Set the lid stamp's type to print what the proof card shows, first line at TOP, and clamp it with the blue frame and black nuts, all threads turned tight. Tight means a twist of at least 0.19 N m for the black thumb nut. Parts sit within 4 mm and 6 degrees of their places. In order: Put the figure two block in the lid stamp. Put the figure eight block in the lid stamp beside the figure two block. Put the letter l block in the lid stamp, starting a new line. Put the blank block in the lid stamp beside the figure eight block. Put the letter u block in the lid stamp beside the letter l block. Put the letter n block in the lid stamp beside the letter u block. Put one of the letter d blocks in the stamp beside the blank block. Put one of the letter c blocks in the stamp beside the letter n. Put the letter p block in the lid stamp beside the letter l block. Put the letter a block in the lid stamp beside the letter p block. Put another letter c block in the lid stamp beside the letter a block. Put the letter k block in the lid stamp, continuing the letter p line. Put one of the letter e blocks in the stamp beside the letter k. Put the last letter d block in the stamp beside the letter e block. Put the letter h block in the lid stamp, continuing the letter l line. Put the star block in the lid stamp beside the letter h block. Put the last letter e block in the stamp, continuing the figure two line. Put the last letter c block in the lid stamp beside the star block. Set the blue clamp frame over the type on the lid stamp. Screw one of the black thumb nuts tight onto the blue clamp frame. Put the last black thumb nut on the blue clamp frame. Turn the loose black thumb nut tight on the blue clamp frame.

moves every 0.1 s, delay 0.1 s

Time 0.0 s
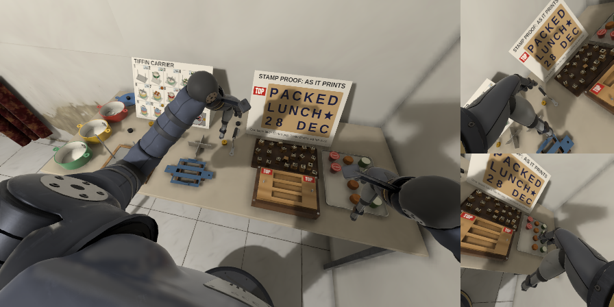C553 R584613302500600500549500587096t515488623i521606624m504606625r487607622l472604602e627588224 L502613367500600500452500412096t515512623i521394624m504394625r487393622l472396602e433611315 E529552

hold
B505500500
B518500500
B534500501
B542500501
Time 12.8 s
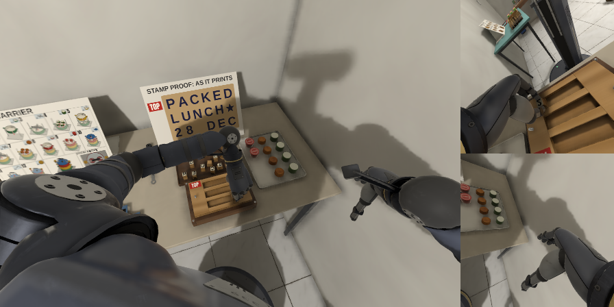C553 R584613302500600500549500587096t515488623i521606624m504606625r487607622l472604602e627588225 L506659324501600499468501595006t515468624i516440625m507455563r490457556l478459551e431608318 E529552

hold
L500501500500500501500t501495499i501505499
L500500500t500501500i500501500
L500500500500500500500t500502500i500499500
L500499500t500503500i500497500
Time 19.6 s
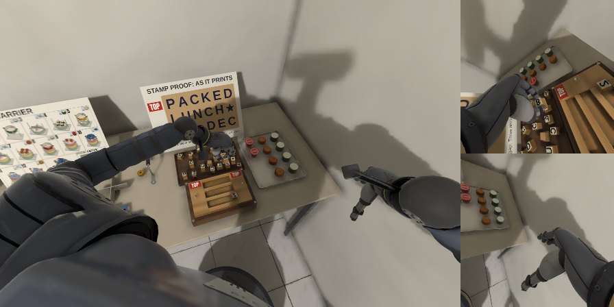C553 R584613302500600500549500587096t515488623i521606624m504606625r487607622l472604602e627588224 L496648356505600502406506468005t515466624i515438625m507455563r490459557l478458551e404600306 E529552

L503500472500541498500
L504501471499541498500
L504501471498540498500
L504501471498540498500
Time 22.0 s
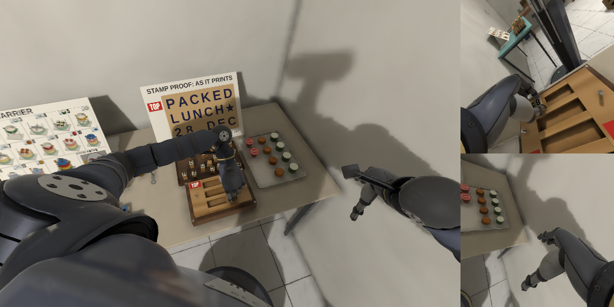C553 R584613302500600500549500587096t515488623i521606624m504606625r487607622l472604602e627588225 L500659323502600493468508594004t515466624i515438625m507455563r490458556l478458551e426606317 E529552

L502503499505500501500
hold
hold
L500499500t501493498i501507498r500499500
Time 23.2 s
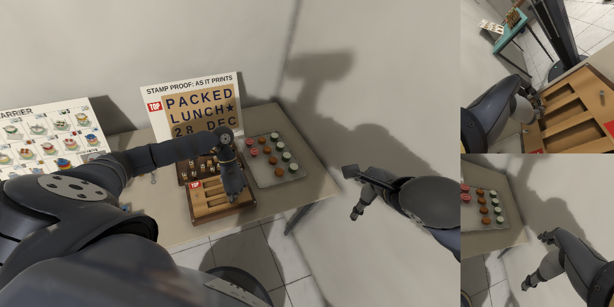C553 R584613302500600500549500587096t515488623i521606624m504606625r487607622l472604602e627588224 L501657323500600500467500594011t514470624i515434625m507455563r490458557l478459551e425605317 E529552

L479488539500469500500t501501501i500498501m499501509r500501509l501501507
L473494546500463500500t501496500i501503500m499500506r500500506
L472498547500463500500t500499500i500502500m499499503l500500503
L473499547500463500500m500499502r500500501
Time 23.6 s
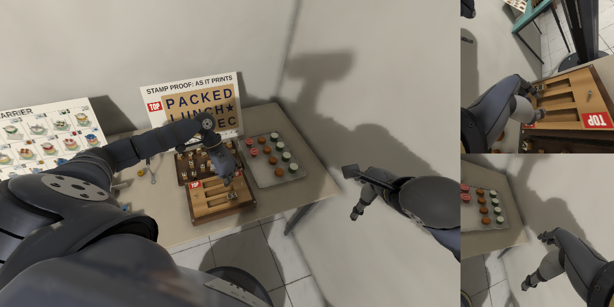C553 R584613302500600500549500587096t515488623i521606624m504606625r487607622l472604602e627588224 L493652337500600500433500574012t515472624i516433626m506457573r490460565l479461558e414600316 E529552

L475500546500462500500m500500501
L474500546500462500500
L474501546500463500500
L473503547501463500500
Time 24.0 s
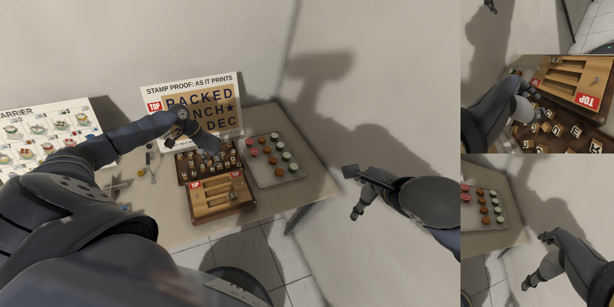C553 R584613302500600500549500587096t515488623i521606624m504606625r487607622l472604602e627588224 L482651358500600499404500527012t515472624i515434626m506456574r490460566l479461559e405595312 E529552

L474505547501462501500
L474510546500463501500
L476517543500465500500
L483524532501473500500
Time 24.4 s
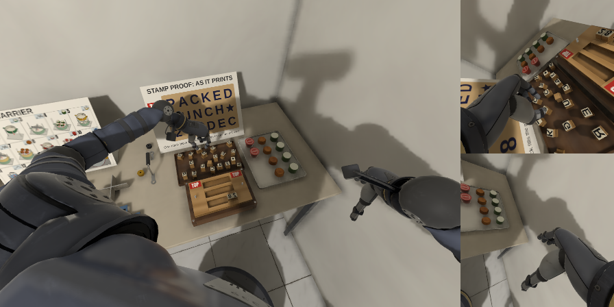C553 R584613302500600500549500587096t515488623i521606624m504606625r487607622l472604602e627588224 L470654378500600499404500472012t515472624i515434626m506457574r490460566l479461559e402593310 E529552

L490526520501484501500
L496518508501493501500
L499507502
hold
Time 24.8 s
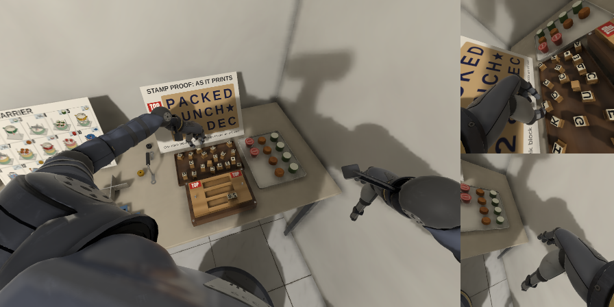C553 R584613302500600500549500587096t515488623i521606624m504606625r487607622l472604602e627588224 L464663388500600499416500446012t515472624i515434626m506457574r490460566l479461559e405597310 E529552

hold
L501508500
L501515500
L501517500
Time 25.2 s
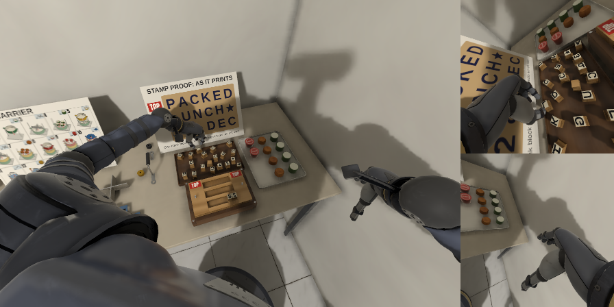C553 R584613302500600500549500587096t515488623i521606624m504606625r487607622l472604602e627588225 L464664388500600500415500447012t515472624i515434626m506457574r490460566l479461559e406598310 E529552

L500514500
L500509499
L500504500
hold
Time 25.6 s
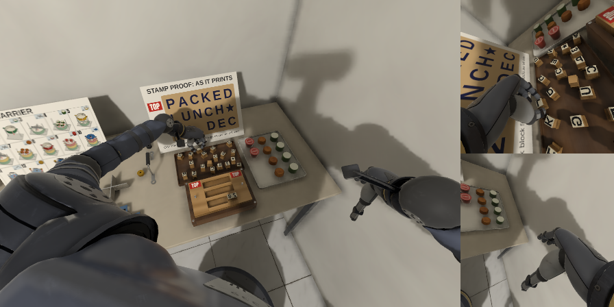C553 R584613302500600500549500587096t515488623i521606624m504606625r487607622l472604602e627588224 L464670388500600500415500447012t515472624i515434626m506457574r490460566l479461559e408600309 E529552

hold
hold
L500500499t500495500i500506500
L500501499
L500500500t500495500i500506500
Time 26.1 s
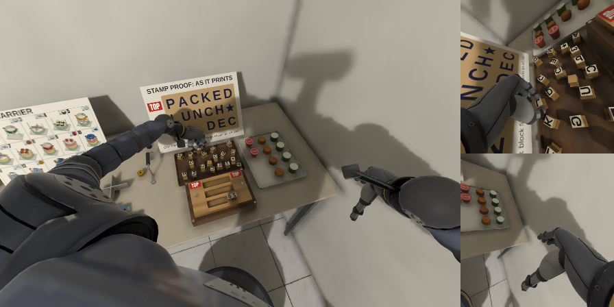C553 R584613302500600500549500587096t515488623i521606624m504606625r487607622l472604602e627588224 L465671388500600500415500447008t515470624i515437626m506457574r490460566l479461559e409601310 E529552

L500498500t500499499i500503499
L500490500t500495498i501506498m500500499r500500499
L500479499500502500500t501491497i502510496m500500497r500500497l500500498
L504462493500507500500t501488496i502511496l501500497
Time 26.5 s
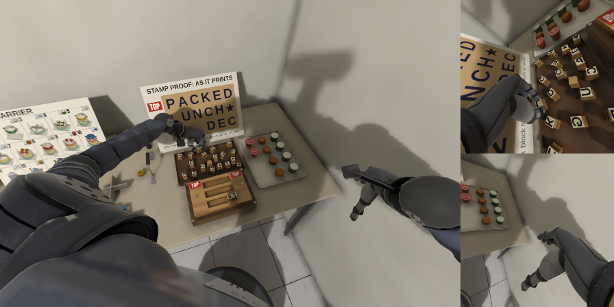C553 R584613302500600500549500587096t515488623i521606624m504606625r487607622l472604602e627588224 L465668388500600500415500447006t515469624i516440625m506456574r490460566l479461559e408600309 E529552

L510451485500514499500t501488497m500500497r500500497
L518457473501525498500m500500497r500500497l501499497
L525472463501536497500m500500497r500500497
L529486458500541497500m500500497r500500497l500500498
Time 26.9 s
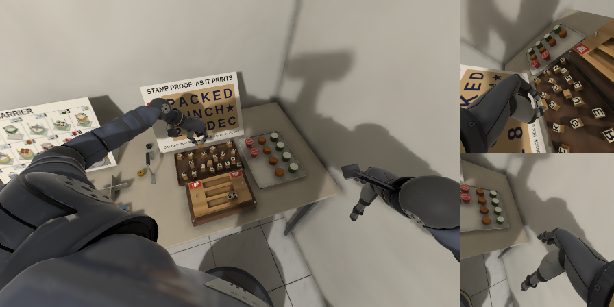C553 R584613302500600500549500587096t515488623i521606624m504606625r487607622l472604602e627588225 L470650379501600501404502472005t515468624i516440625m506456570r490460562l479460555e402593310 E529552

L530494458499542497500m500500497r500500497l500500498
L530499457499542497500
L530500457498542497500m500500497r500499498l500499498
L530501457498542497500
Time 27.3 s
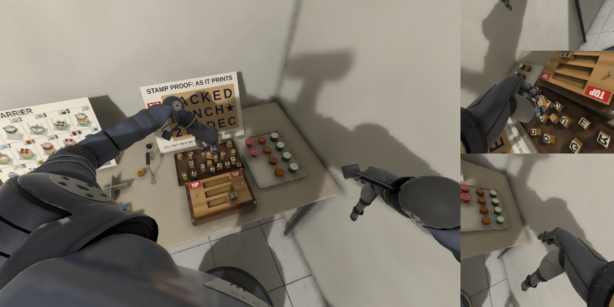C553 R584613302500600500549500587096t515488623i521606624m504606625r487607622l472604602e627588224 L483648361505600499406506533005t515468624i516440625m506456567r491460558l479460553e407595313 E529552

L530501458498542498500m500500497r499499498e531510516
L530503458498542498500
L529504460497540498500m500499498r499499499l500499499
L525506466497533499500
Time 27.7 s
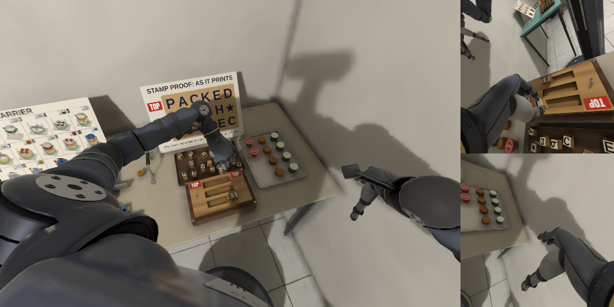C553 R584613302500600500549500587096t515488623i521606624m504606625r487607622l472604602e627588224 L496649343506600492443510582005t515468624i516440625m506456563r490459557l479459552e420600319 E529552

L518507475498525500500
L509506486499513500500r500498499
hold
hold
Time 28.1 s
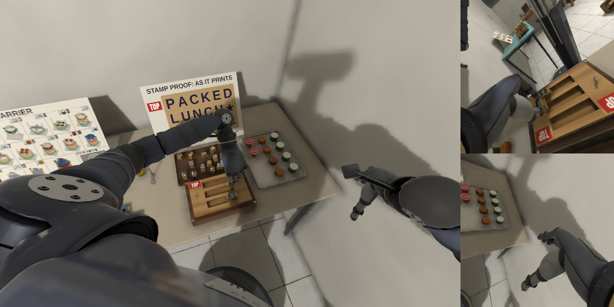C553 R584613302500600500549500587096t515488623i521606624m504606625r487607622l472604602e626588225 L502651334503599489470512595005t515468624i516440625m506455563r490458556l478458551e431604322 E529552

hold
L500506500
L501512499499498500500
L501514499
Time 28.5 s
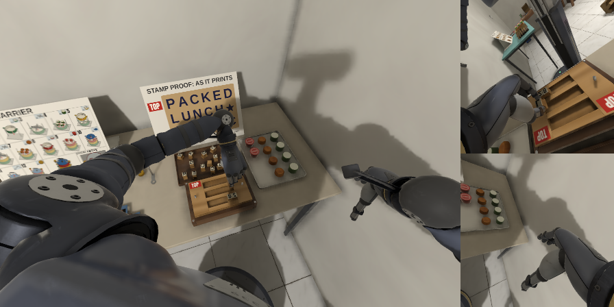C553 R584613302500600500549500587096t515488623i521606624m504606625r487607622l472604602e627588225 L502653334503599488469512594005t515468624i516440625m506455563r490457556l478458551e432604322 E529552

L500512500
L499508501501500500500
L499504502
L500503500504500501500
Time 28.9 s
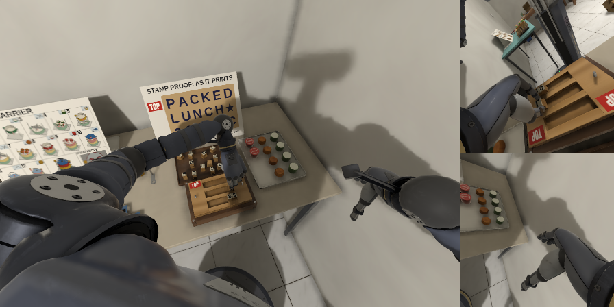C553 R584613302500600500549500587096t515488623i521606624m504606625r487607622l472604602e627588224 L502657334504599488468512594005t515468624i516440625m506455563r490457556l478458551e432606321 E529552

L501504498507500502500
L502505497508500502500
L502504497507500502500
L502502498504500501500
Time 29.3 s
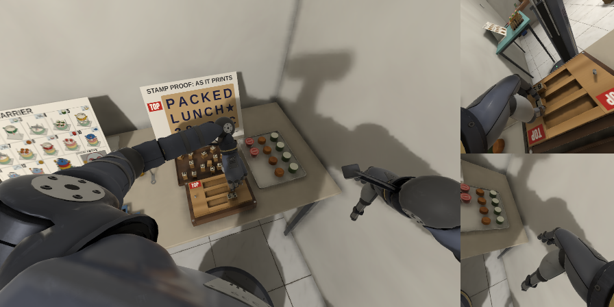C553 R584613302500600500549500587096t515488623i521606624m504606625r487607622l472604602e627588225 L503659333501600499468501595005t515468624i516440625m506455563r490457556l478458551e431606320 E529552

hold
hold
L500500500
Lt501492498i501508498
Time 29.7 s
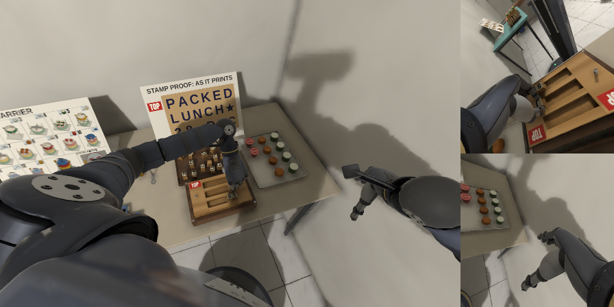C553 R584613302500600500549500587096t515488623i521606624m504606625r487607622l472604602e627588224 L503659333500600500468500595005t515468624i516440625m506455563r490457556l478458551e431606320 E529552

Lt500497499i500503499
L500499500t500501500i500499500
Lt500502500i500498500
L500498500t500503500i500497500
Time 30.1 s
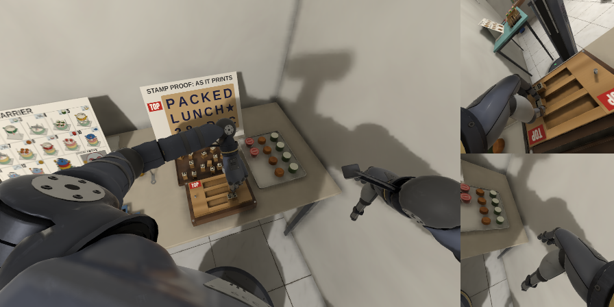C553 R584613302500600500549500587096t515488623i521606624m504606625r487607622l472604602e627588225 L503659333501600500468500595007t515469624i516438625m506455563r490457556l478458551e431606320 E529552

L500498500
L500496500m500500501r500501501l500500501
L498489502i500499500m500501505r500502504l501502503
L493481507500501501500t500501500m500501504l501502505
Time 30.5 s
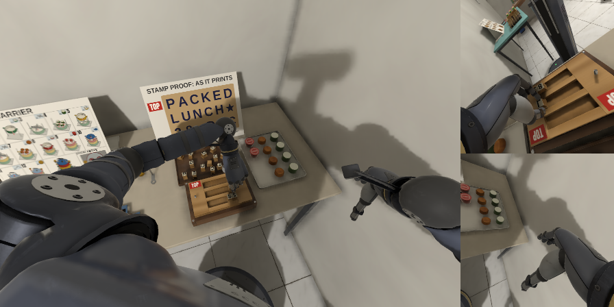C553 R584613302500600500549500587096t515488623i521606624m504606625r487607622l472604602e627588225 L503658333501600500468500595011t515471624i516436625m506455563r490458556l478458551e431606320 E529552

L479482520500504501500i500499500m500501507r500501507l500501503
L464488534500506500500l500501502
L457495542500507500500m500499504r500501504l500500502
L456500543500507500500m500500502r500500502
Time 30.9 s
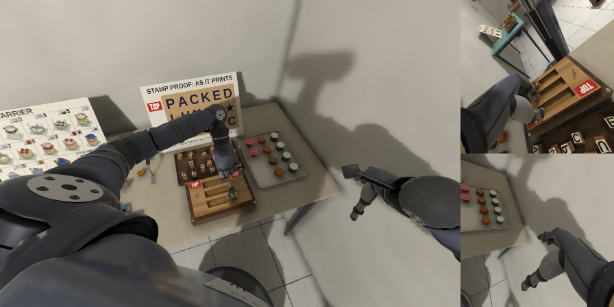C553 R584613302500600500549500587096t515488623i521606624m504606625r487607622l472604602e627588225 L491652344500600500474500597012t515472624i516434625m507457570r490459563l478460556e427601323 E529552

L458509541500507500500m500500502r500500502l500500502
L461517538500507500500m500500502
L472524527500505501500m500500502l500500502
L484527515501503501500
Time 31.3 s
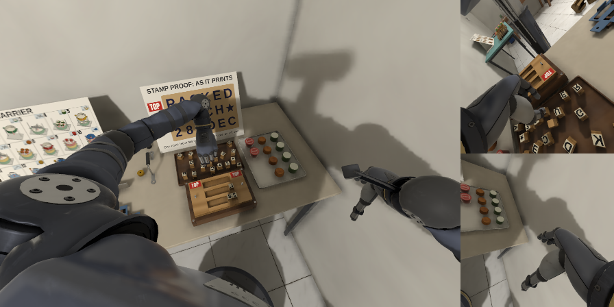C553 R584613302500600500549500587096t515488623i521606624m504606625r487607622l472604602e627588225 L474656361501600499483501599012t515472624i516434625m507456573r490460566l478461558e427596326 E529552

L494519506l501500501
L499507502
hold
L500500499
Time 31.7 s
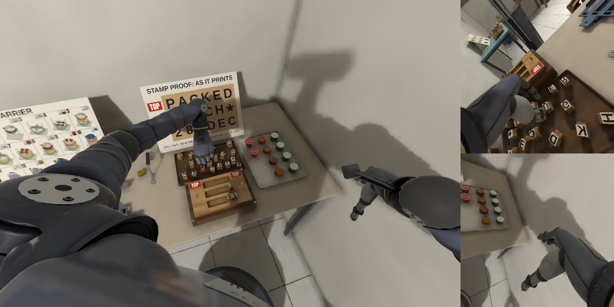C553 R584613302500600500549500587096t515488623i521606624m504606625r487607622l472604602e627588224 L472663363500600500485500599012t515472624i516434625m507457574r490460566l479461559e430597327 E529552

hold
L500498500
L501488500500499500500
L501478501500495500500
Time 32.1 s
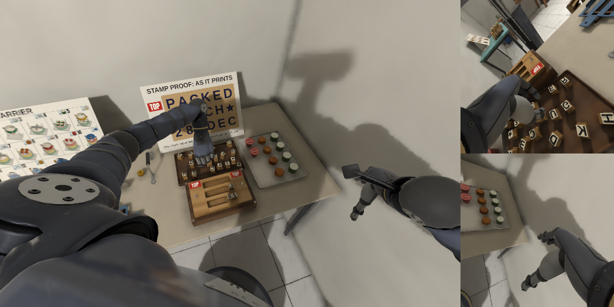C553 R584613302500600500549500587096t515488623i521606624m504606625r487607622l472604602e627588224 L472662363500600500485500599012t515472624i516434625m507457574r490460566l479461559e429597327 E529552

L503476502500482500500
L505479503500470500500e480494494
L505486504500464500500
L505493505500462499500
